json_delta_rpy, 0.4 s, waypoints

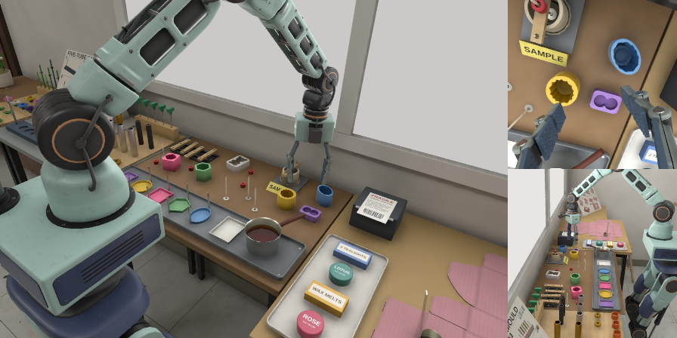R 547 -192 116, -1 0 -100, 53 -85 0, 80. Base. Camera -229 -519 634, 72 47 -52, 56 -83 3

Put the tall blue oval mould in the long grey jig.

{"arm": {"position": {"x": 68.9, "y": -33.0, "z": -22.7}, "rotation": {"roll": -0.1, "pitch": -0.4, "yaw": 17.1}, "grip": 0.50}, "base": {"forward": 0.0, "left": -0.1, "turn_left": 0.0}}
